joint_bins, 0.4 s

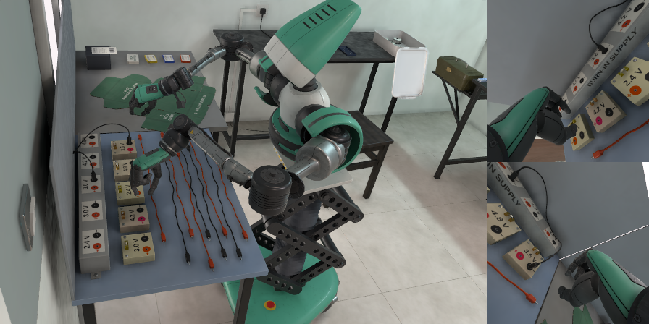R joints 101 76 -94 125 34 -67 51, 553 -305 128, 28 -35 -90, 96 13 25, 13, tips 15 27 124, 15 66 125, 6 44 74, -10 41 66, -21 39 59. L joints 101 40 -89 108 42 -90 61, 580 145 133, 11 35 -93, -99 2 -11, 12, tips 15 -27 124, 15 -66 125, 7 -44 74, -10 -40 66, -21 -39 60. Torso joints 193. Base. Camera 677 1140 972, -29 -76 -58, -95 28 12

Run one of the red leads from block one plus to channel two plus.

116 126 115 133 93 129 98 33 128 128 128 128 128 128 128 128 128 128 128 128 128 128 128 124 138 103 152 101 112 113 33 128 128 128 128 128 128 128 128 128 128 128 128 128 128 128 128 128 128 128
